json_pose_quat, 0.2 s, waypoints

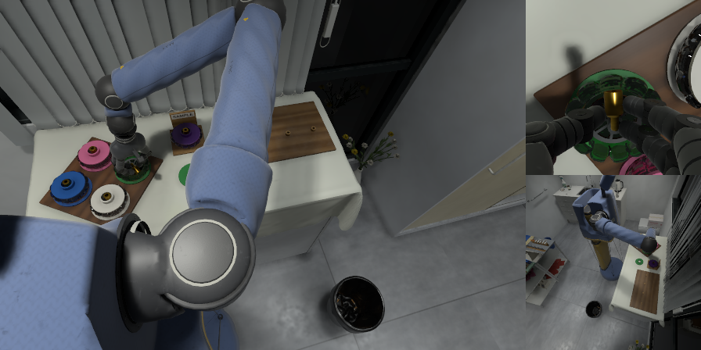R 596 37 958, 6 15 -99, -51 86 10, 16, tips 0 -20 177, 15 20 179, -15 17 179. Base. Camera -48 -267 1908, 50 -14 -86, -16 -99 7
{"arm": {"position": [0.596, 0.037, 0.958], "rotation": [0.048, -0.261, 0.962, 0.063], "gripper": 0.016, "thumb": [0.000, -0.020, 0.177], "index": [0.015, 0.020, 0.179], "middle": [-0.015, 0.017, 0.179]}, "base": [0.000, 0.000, 0.000]}

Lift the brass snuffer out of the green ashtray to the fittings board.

{"arm": {"position": [0.596, 0.037, 0.957], "gripper": 0.000, "thumb": [0.000, -0.014, 0.175], "index": [0.015, 0.016, 0.177], "middle": [-0.015, 0.016, 0.177]}}
